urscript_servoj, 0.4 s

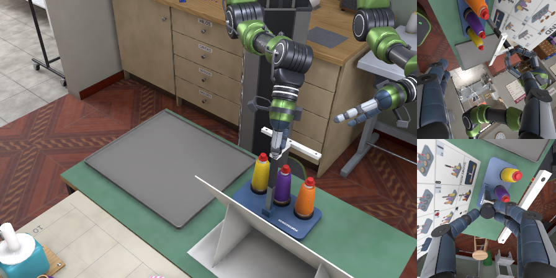R joints -15 30 75 -21 -71 -148, 690 -92 1092, -1 0 -100, -96 28 1, 24, tips 0 -21 144, 12 21 145, -12 20 146. L joints 9 21 77 80 -76 136, 626 90 1140, -7 -78 -62, 70 -48 53, 126, tips 0 75 145, 12 -74 147, -12 -74 147. Torso joints 826. Base. Camera 1503 -257 1787, -77 -1 -63, -1 100 0
servoj([-0.2684, 0.5244, 1.3153, -0.3613, -1.2463, -2.5834]) # right
rq_move(206) # right
set_thumb([0.000, -0.021, 0.144]) # right
set_index([0.012, 0.021, 0.145]) # right
set_middle([-0.012, 0.020, 0.146]) # right
servoj([0.1511, 0.3700, 1.3377, 1.3995, -1.3341, 2.3738]) # left
rq_move(0) # left
set_thumb([0.000, 0.075, 0.145]) # left
set_index([0.012, -0.074, 0.147]) # left
set_middle([-0.012, -0.074, 0.147]) # left
set_torso([0.826])
set_base([0.000, 0.000, 0.0000])

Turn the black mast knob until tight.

servoj([-0.2307, 0.4944, 1.3622, -0.1382, -1.1666, -2.9314]) # right
rq_move(208) # right
set_thumb([0.000, -0.020, 0.144]) # right
set_index([0.012, 0.020, 0.146]) # right
set_base([0.000, 0.000, -0.0002])
